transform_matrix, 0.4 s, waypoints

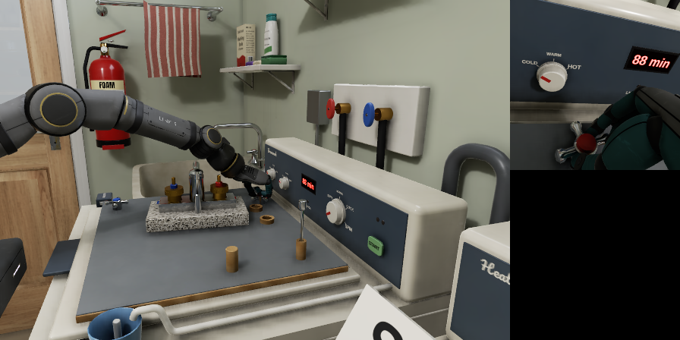R 711 219 35, 27 42 -87, 84 -55 0, 8, tips 13 24 104, 15 52 105, 5 37 62. Base. Camera 414 -615 335, 31 92 -25, 95 -32 0
matrix: 0.477 0.835 0.273 0.711 0.725 -0.550 0.415 0.219 0.497 0.000 -0.868 0.035; gripper: 0.008; thumb: 0.013 0.024 0.104; index: 0.015 0.052 0.105; middle: 0.005 0.037 0.062
base: 0.000 0.000 0.000

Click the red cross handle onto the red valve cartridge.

matrix: 0.480 0.833 0.275 0.710 0.723 -0.553 0.414 0.218 0.497 0.000 -0.868 0.046; gripper: 0.000; thumb: 0.016 0.047 0.095; index: 0.017 0.030 0.096; middle: 0.005 0.037 0.057
